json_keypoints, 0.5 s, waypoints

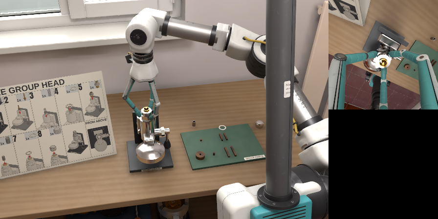R 570 180 189, 0 0 -100, -14 -99 0, 30, tips 0 -21 198, 18 11 199, -18 12 199. Base. Camera -351 365 928, 76 -20 -61, -27 -96 -2
{"arm": {"points": [570.0, 179.8, 309.0, 573.1, 204.4, 189.0, 566.2, 155.1, 189.0], "thumb": [0.0, -21.3, 198.2], "index": [17.9, 10.7, 198.9], "middle": [-18.2, 11.8, 199.0]}, "base": [0.0, 0.0, 0.000]}

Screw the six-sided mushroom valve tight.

{"arm": {"points": [569.6, 179.9, 309.7, 589.2, 184.4, 189.6, 549.1, 176.3, 189.8], "thumb": [0.0, 5.1, 188.8], "index": [-18.2, -9.2, 181.8], "middle": [17.1, -12.3, 181.9]}, "base": [-0.1, 0.2, 0.000]}
